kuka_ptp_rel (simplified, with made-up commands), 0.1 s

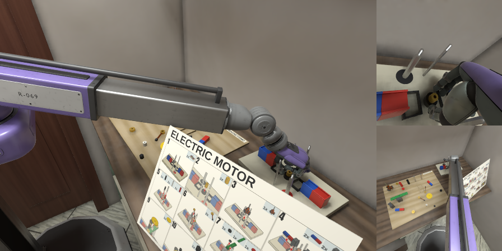R joints 32 79 305 -8 -40 16, 805 -478 51, 6 0 -100, 73 -69 4, 27, tips 15 27 122, 24 70 123, 6 68 122, -8 29 74, -17 30 65. Torso joints 696. Base. Camera 285 -751 584, 41 72 -57, 86 -51 -3

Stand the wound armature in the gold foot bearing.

PTP_REL {A1 -0.03, A2 0.64, A3 -1.8, A4 0.07, A5 -0.63, A6 -0.09}
SET_ring({ring_x 0.1, ring_y 0.5, ring_z 1.6})
